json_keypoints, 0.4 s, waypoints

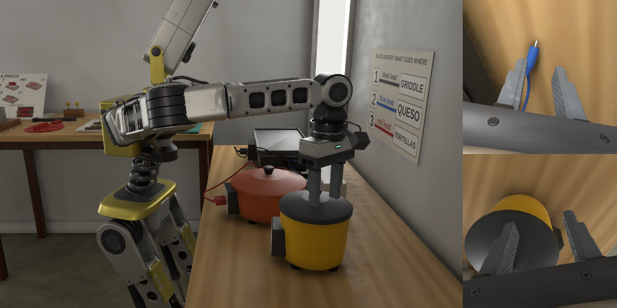R 535 -308 206, 1 -1 -100, -60 -80 0, 51. L 504 528 71, -13 3 -99, 97 -19 -14, 30. Base. Camera 552 -1026 504, -27 92 -29, 96 28 -1
{"right": {"points": [534.4, -307.3, 325.6, 556.9, -279.3, 205.6, 514.1, -336.6, 205.5]}, "left": {"points": [519.8, 524.8, 189.9, 527.8, 523.1, 67.6, 479.6, 532.7, 74.4]}, "base": [0.0, 0.0, 0.000]}

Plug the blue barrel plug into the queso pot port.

{"right": {"points": [533.4, -307.1, 325.6, 555.9, -279.1, 205.6, 513.1, -336.5, 205.5]}, "left": {"points": [505.2, 526.5, 134.0, 512.1, 524.1, 11.7, 465.8, 540.6, 18.8]}}
